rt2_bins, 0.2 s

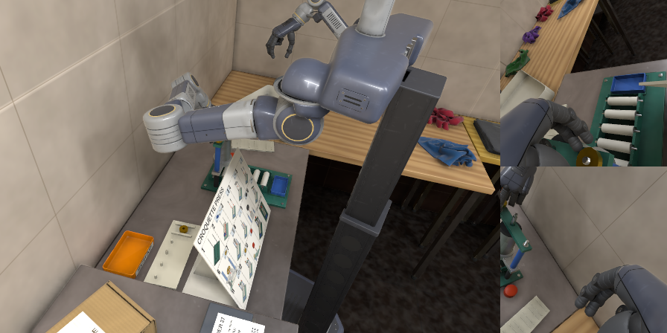R 422 -404 1237, 0 1 -100, 71 71 0, 42, tips 15 18 125, 24 76 125, 7 75 125, -10 41 66, -22 39 59. L 430 -10 1043, 0 1 -100, 52 85 1, 38, tips 15 -20 125, 24 -74 125, 6 -73 126, -10 -40 66, -22 -39 59. Base. Camera -123 825 1744, 34 -69 -63, -85 -52 10

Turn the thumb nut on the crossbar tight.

0 128 128 128 128 128 128 142 128 128 128 128 128 128 128 128 128 128 128 128 128 128 128 128 128 128 128 126 195 153 128 128 128 128 128 128 128 128 128 128 128 128 128 128 128 128 128 128
